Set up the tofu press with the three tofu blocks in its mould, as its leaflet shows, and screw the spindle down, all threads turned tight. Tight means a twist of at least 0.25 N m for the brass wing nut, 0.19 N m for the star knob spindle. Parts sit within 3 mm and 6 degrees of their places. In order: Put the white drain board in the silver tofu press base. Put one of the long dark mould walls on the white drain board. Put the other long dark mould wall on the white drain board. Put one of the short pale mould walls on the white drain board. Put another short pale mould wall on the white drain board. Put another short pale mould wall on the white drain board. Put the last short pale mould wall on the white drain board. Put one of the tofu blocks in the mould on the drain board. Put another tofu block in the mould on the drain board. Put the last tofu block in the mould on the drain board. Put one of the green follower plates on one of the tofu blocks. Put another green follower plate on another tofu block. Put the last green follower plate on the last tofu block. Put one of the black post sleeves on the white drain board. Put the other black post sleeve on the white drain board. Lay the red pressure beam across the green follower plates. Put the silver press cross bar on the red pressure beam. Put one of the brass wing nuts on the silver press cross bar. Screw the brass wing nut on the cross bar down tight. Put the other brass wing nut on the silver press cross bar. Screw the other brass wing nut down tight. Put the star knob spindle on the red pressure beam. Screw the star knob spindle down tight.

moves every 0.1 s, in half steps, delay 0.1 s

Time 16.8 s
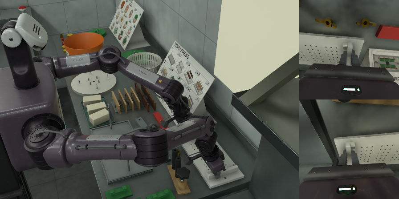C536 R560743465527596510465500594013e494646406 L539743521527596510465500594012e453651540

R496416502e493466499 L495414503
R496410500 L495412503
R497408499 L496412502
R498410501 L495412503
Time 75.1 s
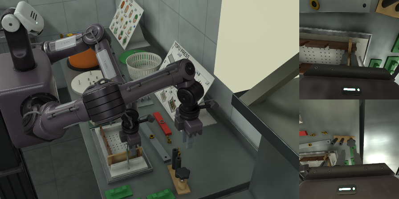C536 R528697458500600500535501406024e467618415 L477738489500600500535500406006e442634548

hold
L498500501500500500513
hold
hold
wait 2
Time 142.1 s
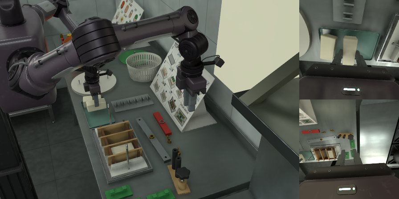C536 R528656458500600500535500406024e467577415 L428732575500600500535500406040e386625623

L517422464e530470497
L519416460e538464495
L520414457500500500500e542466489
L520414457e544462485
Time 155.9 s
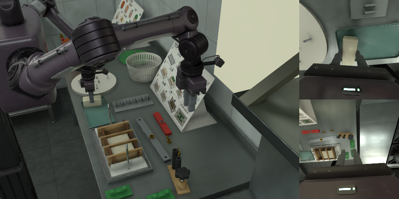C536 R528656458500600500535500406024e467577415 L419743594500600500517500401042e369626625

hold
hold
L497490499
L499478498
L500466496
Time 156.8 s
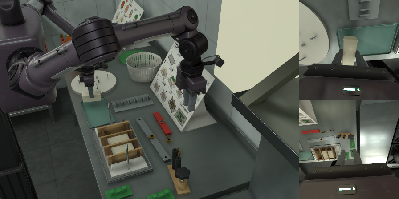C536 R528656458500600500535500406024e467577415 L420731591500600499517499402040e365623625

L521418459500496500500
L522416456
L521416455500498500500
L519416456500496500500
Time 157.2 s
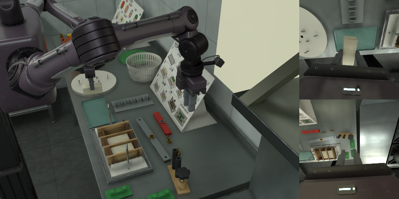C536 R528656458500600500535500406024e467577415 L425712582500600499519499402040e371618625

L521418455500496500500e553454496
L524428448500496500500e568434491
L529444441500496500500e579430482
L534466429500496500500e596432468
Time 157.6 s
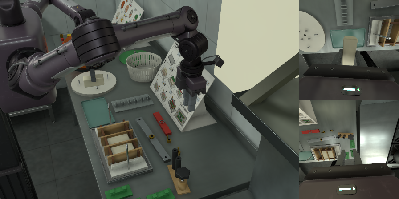C536 R528656458500600500535500406024e467577415 L430696572500600500523500403040e384606623

L538486420500494500500e607444458
L541494416500494500500e608464451
L543496415500494500500e604482444
L542498414500494500500e597492440
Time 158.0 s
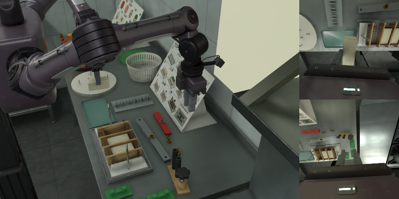C536 R528657458500600500535500406024e467577415 L439693554500600500527500404040e408597612

L542500414499494498500e588498436
L539506417499494498500e578502435
L535516426499494498500e568512436
L527538440497496499500e556526444
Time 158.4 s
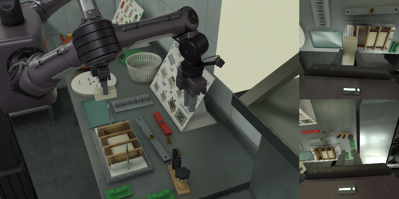C536 R528657458500600500535500406024e467577415 L449694535500600500531500405040e426597597

L521560455498496501500
L517576468
L513580473499498498500e534564466
L509570479e524560473
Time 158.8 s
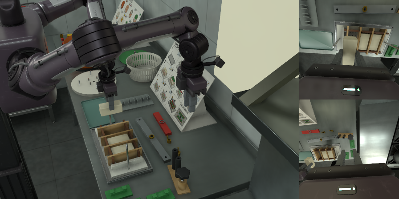C536 R528657458500600500535501406024e467577415 L454709525499600500534500406040e436608587

L506556485
L501540493
L497526499
L498516501
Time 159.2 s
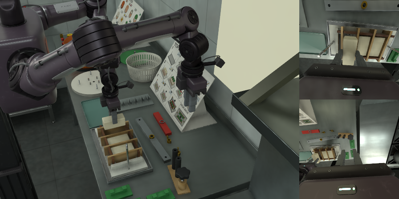C536 R528657458500600500535501406024e467577415 L455721522500600500534500406040e438616584

L496510502
L496504502
hold
hold
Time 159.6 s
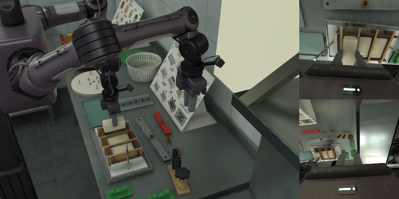C536 R528657458500600500535501406024e467577415 L456723522500600500534500406040e438617584

hold
hold
hold
L495498503
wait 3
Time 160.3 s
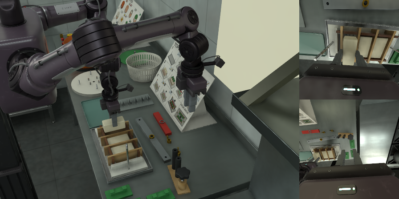C536 R528657458500600500535501406024e467577415 L455723522500600500534500406040e438617584

L498496501
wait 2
L496498502
hold
L496498502500498500500
L498500501
L498502501
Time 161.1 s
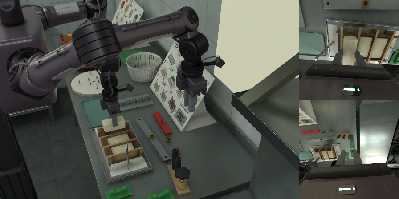C536 R528657458500600500535501406024e467577415 L455723522500600500535500406040e438617584

L498504501
L498506501
L498508501
L496508502
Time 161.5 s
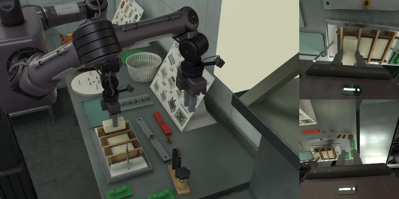C536 R528657458500600500535501406024e467577415 L455725522500600500535500406040e438618584

L496508502
L498508501
L498508501
L496506500
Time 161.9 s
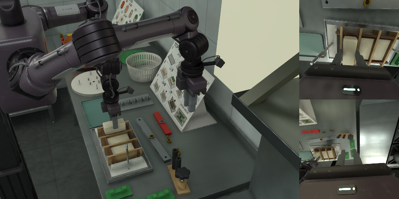C536 R528657458500600500535501406024e467577415 L456727522500600500535500406040e438619584

L496506500
L496508502
L498508501
L498508501
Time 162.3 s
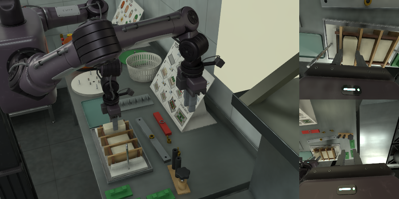C536 R528657458500600500535501406024e467577415 L455729522500600500535500406040e439621583

L498508501
L496508500
L496506500
L498504501
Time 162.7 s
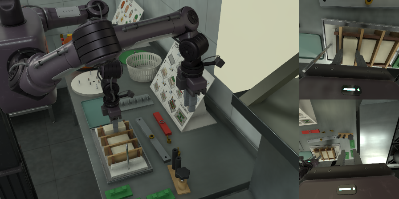C536 R528657458500600500535501406024e467577415 L455732522500600500535500406040e439622583

hold
L496500502
hold
hold
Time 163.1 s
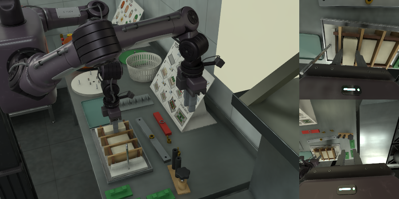C536 R528657458500600500535501406024e467577415 L455732522500600500535500406040e439623583

L498498501500500500516
hold
hold
hold
hold
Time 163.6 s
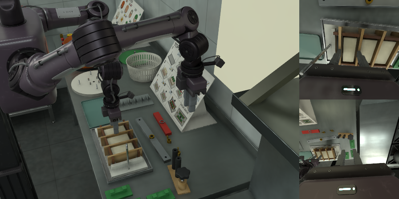C536 R528657458500600500535501406024e467577415 L456732522500600500535500406056e439623583

hold
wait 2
R478518498500500500508 L496484502
R461542496 L496466502
R445562491 L496448502
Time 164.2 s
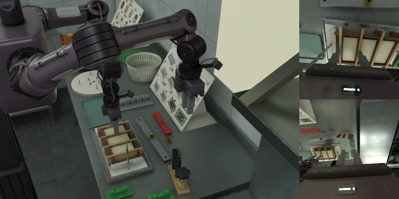C536 R524661458499600500535500406024e466579411 L456729523500600500535500406056e439621584

R433576491 L496434505e493456513
R429584491 L494422515e486444521
R427586492e497554456 L493414524e478444530
R427584492e498566458 L494412535
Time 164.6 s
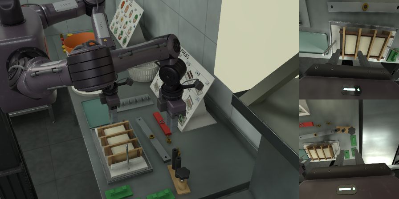C536 R510680455500600501535501406032e464589400 L455712525500600500535499406056e435609589

R429584491e498566462 L491414546
R429584491e496562468 L488434561
R426586490e494566472 L486458578
R426584490e490568473 L484480593
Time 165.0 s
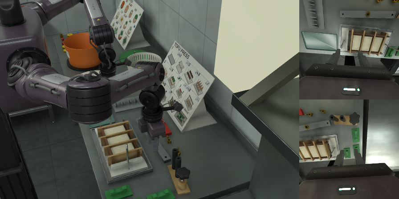C536 R494699453499600500535501406032e462604392 L453697538500600500535499406056e424600601

R429584491e490562478 L483494603
R429584491e488558482 L481498608
R428586489e490550485 L481500608502500499500
R428586489e491544491 L482500605
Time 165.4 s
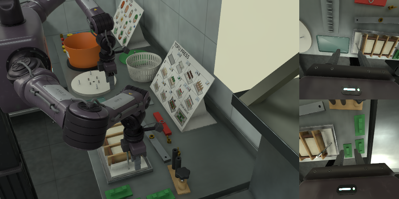C536 R479719451500600500535500406032e459617387 L450697562500600499535499406056e405600614

R431582490e494540497 L482498605
R442576490e498536501 L482500605
R454566491 L484500600
R470548496 L486500583
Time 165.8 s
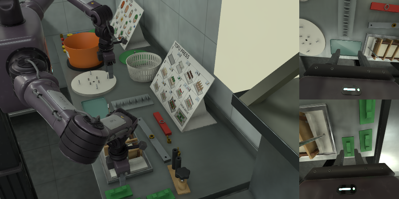C536 R466736449500600500535500406032e459625387 L447697585501600500535499406056e387603622

R487530498 L490500562
R495514498500500500500 L495498532
L498498508
hold
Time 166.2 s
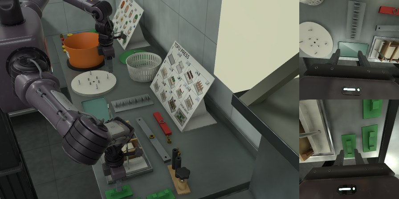C536 R465740449500600500535500406032e460626388 L446697593500600500535500406056e382604623

hold
hold
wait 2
L499500498
hold
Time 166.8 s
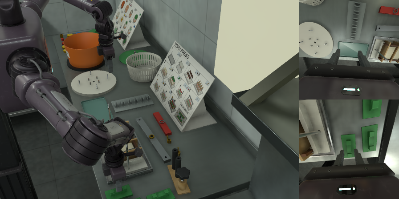C536 R464740449500600500535500406032e460626388 L446697593500600500535500406056e382604623

hold
hold
R498506501
R498512501
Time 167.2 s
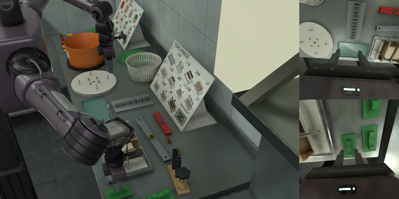C536 R465741449500600500535500406032e460626388 L446697593500600500535500406056e382604623

R497518499
R497522499
R499524498e506514506
R500524500e503518505
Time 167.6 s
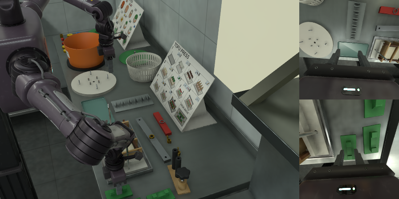C536 R465746449500600500535500406032e461629390 L446697593500600500535500406056e382604623

R497518499
R497512499
R498506501
hold
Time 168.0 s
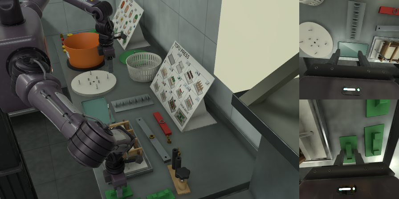C536 R464749449500600500535500406032e462631390 L446697593500600500535500406056e382604623

hold
R499498498500500500475
hold
hold
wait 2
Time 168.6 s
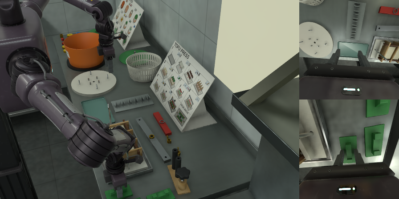C536 R465749449499600500535500406023e462630390 L446697593500600500535500406056e382604623

hold
hold
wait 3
R497482499
R498462501
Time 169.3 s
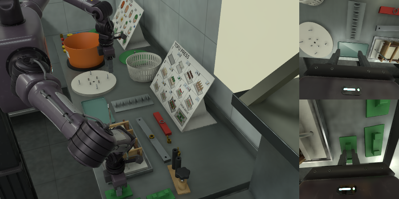C536 R464748448499600500535500406015e461630390 L446697593500600500535500406056e382604623

R498442505
R496424509
R494408515
R494398519
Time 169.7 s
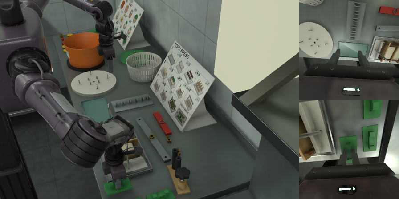C536 R464734450500600501535501406015e457625386 L446697593500600500535500406056e382604623

R495394521
R495394523
R495400528
R492410536e536468528 Le504502500
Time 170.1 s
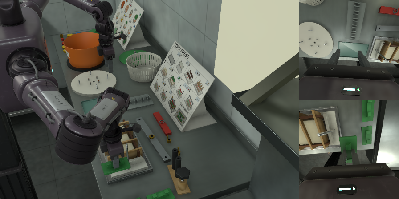C536 R464711455500600501535501406015e457620386 L446697593500600500535500406056e382604623

R490434558e561458558
R488460579e582446588 Le504496498
R486482596e585436615
R485494606e575434634
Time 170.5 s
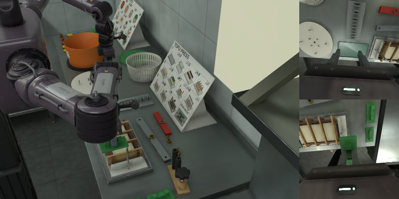C536 R462698469500600500535500406015e473608404 L446697593501600500535500406056e382604623

R483500607e558454637
R483502607502500499500e543480629
R482514601e530504622
R483528594e519516615
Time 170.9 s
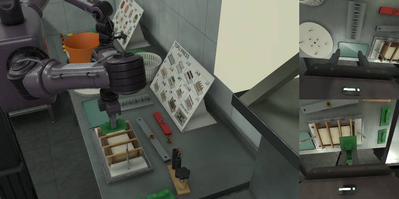C536 R459699493500600500535500406015e484603433 L446697593500600500535500406056e382604623

R486550583
R490568574
R492574568
R491574564e494564574
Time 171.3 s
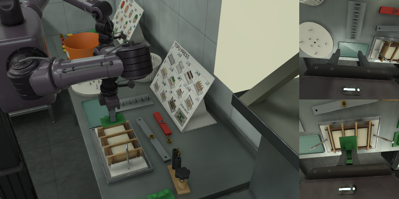C536 R457711512500600500535500406015e485612455 L446697593500600500535500406056e382604623

R492564548
R494550531
R496534514
R498524501
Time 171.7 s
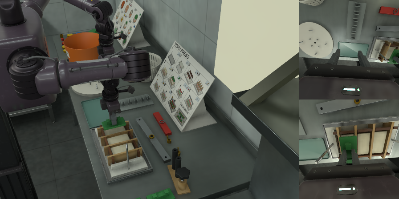C536 R455725523500600500535500406015e484621464 L446697593500600500535500406056e382604623

R500516496 L498498496
R501510497
R499506498
hold
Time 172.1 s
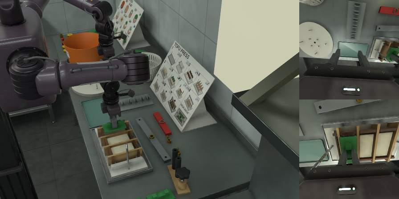C536 R455728523500600500535500406015e484623464 L446697593500600500535500406056e382604623

hold
hold
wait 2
R500498496
hold
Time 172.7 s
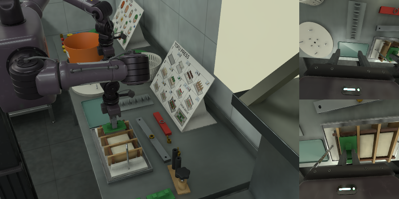C536 R455728523500600500535500406015e484623464 L446697593500600500535500406056e382604623

hold
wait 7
R500500496
R502502495
R501504497
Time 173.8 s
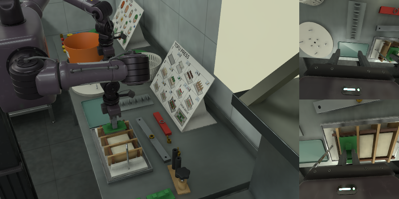C536 R456729522500600500535500406015e484623464 L446697593500600500535500406056e382604623

R499508498
R498508496
R499508498
R499508498
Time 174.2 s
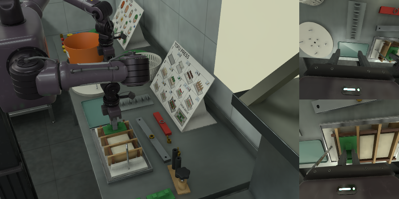C536 R456731522500600500535500406015e484624464 L446697593500600500535500406056e382604623

R498506496
R498502496
R499500498
hold
hold
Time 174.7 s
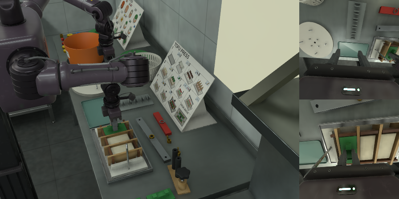C536 R456732522500600500535500406015e483625464 L446697593500600500535500406056e382604623

R498498496500500500511
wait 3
R499500498
hold
hold
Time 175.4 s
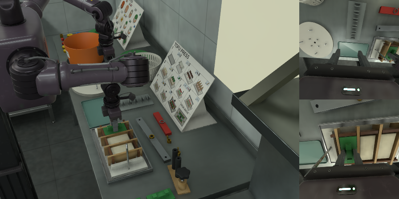C536 R456732522500600500535500406026e483625465 L446697593500600500535500406056e382604623

hold
R498482496
R498462496
R502450492
R508448485500500500506
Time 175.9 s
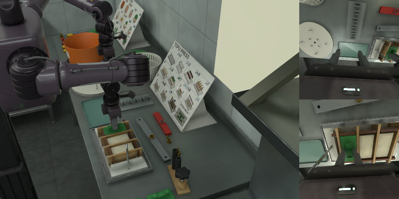C536 R456726522500600500535500406026e484621463 L446697593500600500535500406056e382604623

R523462463
R536482437
R548498417
R558506405500498500500e503484405
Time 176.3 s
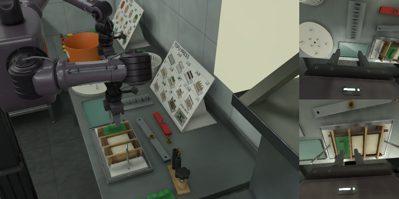C536 R462720512500600500535500406032e486617448 L446697593500600500535500406056e382604623

R560508401e496482404
R558506402500498500500
R558508402
R558508401499498498500e473506401
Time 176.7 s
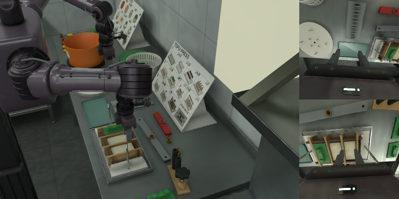C536 R475722491499600500536500407032e484614425 L446697593500600500535500406056e382604623

R558508402e466512404
R558512402e461520412
R558520405500498500500e461524423
R556528406e467516443
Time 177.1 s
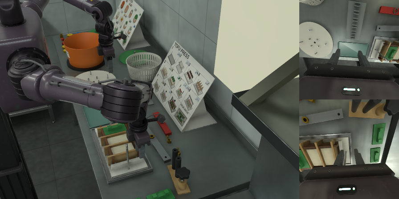C536 R489724469500600500537500407032e475618404 L446697593500600500535500406056e382604623

R555538409e471516459 Le506496499
R552544415e476524468
R544544426499498498500
R534540441
